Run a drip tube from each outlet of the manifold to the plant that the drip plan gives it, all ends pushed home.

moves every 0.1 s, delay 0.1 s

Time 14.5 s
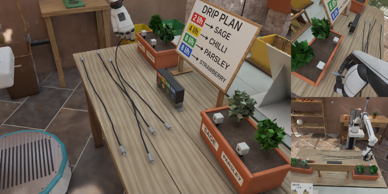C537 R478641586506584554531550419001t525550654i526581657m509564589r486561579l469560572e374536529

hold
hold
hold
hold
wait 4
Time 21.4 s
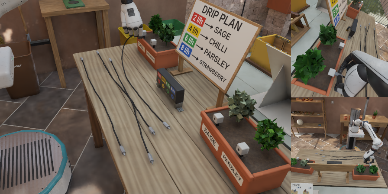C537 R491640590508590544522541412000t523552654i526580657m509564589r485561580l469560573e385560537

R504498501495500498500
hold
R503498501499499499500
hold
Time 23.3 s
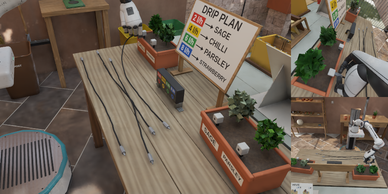C537 R491640590511592539524535410003t523549654i526583657m509564589r485561579l469560572e384559539

Ri499507500m500497511r500497509l500499506
Rm500498510r500498506l502496506
Rt501499500m500500508r500499504l502497507
Ri500499500m500501505r500498505l501498504
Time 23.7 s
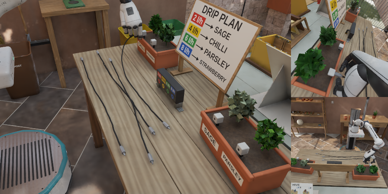C537 R490640590511592539524535410012t524543654i525591657m509561601r486558587l469556579e384559539

R499498498
R498489495m500500502r500499504l500500503
R495479491499500500500r500501502l501500502
R484474487496500498500r500501502l501500502
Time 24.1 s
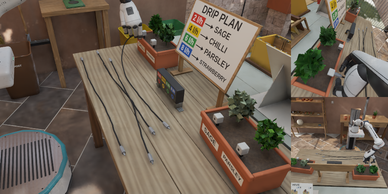C537 R490639589511592539524535410012t524543654i525591657m509562605r486556591l469556583e383558538

R472475487492500496500
R461476488489499495500
R456479488487499495500
R453482488486500494500
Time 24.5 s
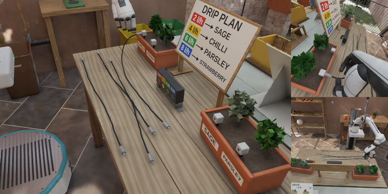C537 R478627583516595528527523406012t524543654i525590657m509561605r486557593l470556585e369536535

R454482488486500494500
R462485490488501495500
R471489492490501497500
R484495495
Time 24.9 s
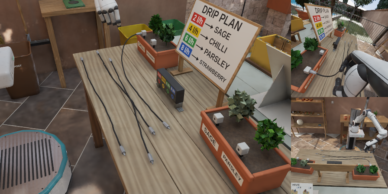C537 R462620578525596513528505404012t524543654i525590657m509561605r486557593l470556585e359526535

R494498498
hold
R499500499499500500500
hold
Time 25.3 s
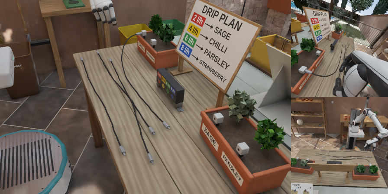C537 R458619577525596508528501404012t524543654i525590657m509561605r486557593l470556585e357525535

hold
hold
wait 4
B501498500
B503493500
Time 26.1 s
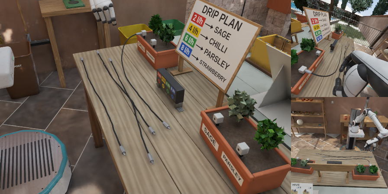C537 R458619577525596507528500404012t524543654i525590657m509561605r486557593l470556585e357525535

B508484500
B512475500
B516466500
B519459500
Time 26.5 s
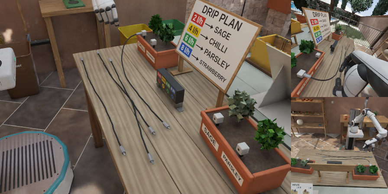C537 R463619572526596507528499404012t524543654i525590657m509561605r486557593l470556585e362525530

B523452500
R500499498 B526447499
B527444500
B528440500
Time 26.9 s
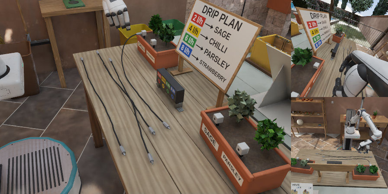C537 R479619557526596507527500404012t524543654i525590657m509561605r486557593l470556585e379525515

B529438500
B529439500
B529440500
B528442499
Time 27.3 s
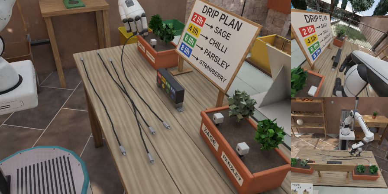C537 R504619534525596507528500404012t524543654i525590657m509561605r486557593l470556585e405525490

B526446499
B523452500
B521457500
B517465500
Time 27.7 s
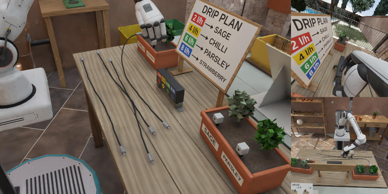C537 R522619517525596507528500404012t524543654i525590657m509561605r486557593l470556585e423525474

B513472500
B509481500
B505490500
hold
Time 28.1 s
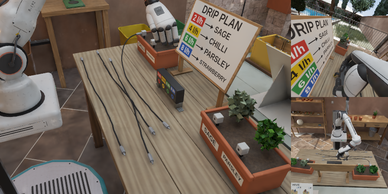C537 R531619509525596507528500404012t524543654i525590657m509561605r486557593l470556585e430525468

hold
hold
hold
hold
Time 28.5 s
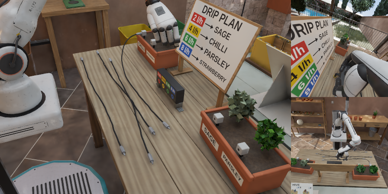C537 R531619509525596507528500404012t524543654i525590657m509561605r486557593l470556585e430525467

R492501504500496500500
R483503511500491500500
R473505519500486501500
R465507524500482501500
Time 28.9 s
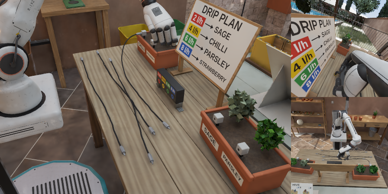C537 R527621513524597509536500407012t524543654i525590657m509561605r486557593l470556585e428523467

R458508529500479501500
R454509533499477501500
R453510534499475501500
R453510534500475502500
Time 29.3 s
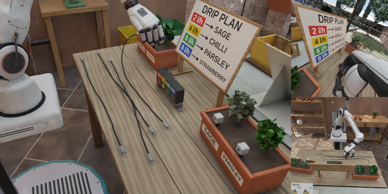C537 R509625527519597515564499423012t524543654i525590657m509561605r486557593l470556585e418518466

R453510533500475502500
R455510533500476501500
R454510534500475501500
R453510534499475502500
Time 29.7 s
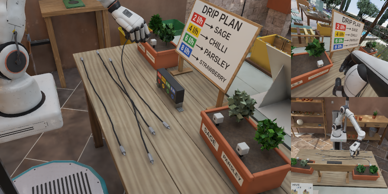C537 R486631544511598519590499457012t524543654i525590657m509561605r486557593l470556585e407514465

R454509534499475501500
R454510535500475501500
R454510535500475501500
R455510534500476501500
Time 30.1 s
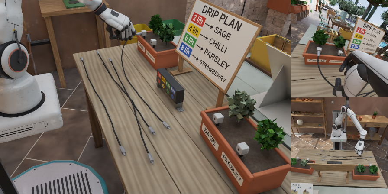C537 R465636560503598519600499493012t524543654i525590657m509561605r486557593l470556585e402513467

R455510534499475501500
R455511534499475501500
R457516533500479501500
R462524529501483501500
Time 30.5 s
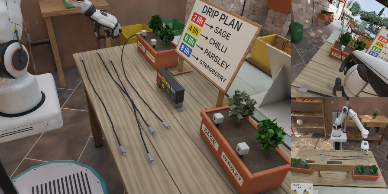C537 R446642575496599516596499527012t524543654i525590657m509561605r486557593l470556585e398516472

R469530524501487501500
R477533518501492501500
R483534513
R486533510501499500500
